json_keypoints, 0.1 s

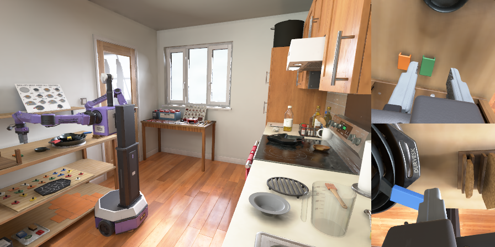R 422 -80 158, -2 15 -99, 2 -99 -15, 0. L 520 505 118, -1 -1 -100, -100 5 1, 42. Base. Camera -1265 1535 574, 34 -92 -19, -94 -34 0
{"right": {"points": [424.1, -97.3, 276.5, 421.3, -69.7, 159.3, 421.7, -89.4, 156.4]}, "left": {"points": [521.5, 506.8, 237.9, 489.0, 506.9, 118.2, 551.1, 503.6, 117.5]}, "base": [0.0, 0.0, 0.000]}

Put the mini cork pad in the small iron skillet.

{"right": {"points": [398.0, -134.2, 283.9, 398.2, -121.4, 164.2, 396.8, -141.3, 163.7]}, "left": {"points": [528.5, 543.3, 201.9, 496.9, 545.1, 82.1, 558.8, 540.0, 81.8]}}
